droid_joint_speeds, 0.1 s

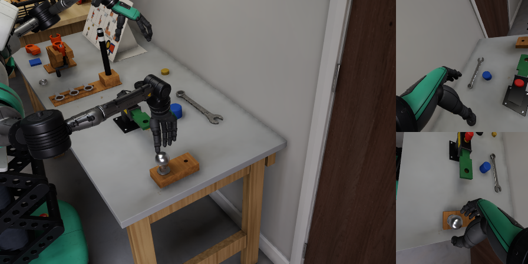R joints -43 119 58 92 112 -75 -40, 536 -327 136, -18 -38 -91, 38 82 -42, 64, tips 15 7 124, 21 86 125, 4 87 125, -12 87 122, -28 89 109. L joints 112 42 -66 95 79 -84 27, 601 115 302, 0 0 -100, -90 43 0, 96, tips 15 12 123, 21 -106 124, 4 -106 125, -12 -107 122, -28 -104 102. Torso joints 129. Base. Camera 286 -1305 946, 29 74 -61, 92 -39 -4

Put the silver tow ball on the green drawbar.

[-0.07, 0.00, -0.03, 0.02, -0.03, 0.10, 0.00, 0.34, 0.000, 0.000, 0.000, 0.000, -0.010, 0.000, 0.001, -0.014, 0.000, 0.000, -0.011, 0.000, 0.000, 0.000, 0.000, 0.00, 0.00, 0.00, 0.00, 0.00, 0.00, 0.00, 0.00, 0.000, 0.000, 0.000, 0.000, 0.000, 0.000, 0.000, 0.000, 0.000, 0.000, 0.000, 0.000, 0.000, 0.000, 0.000, 0.000, 0.000, 0.000, 0.00]
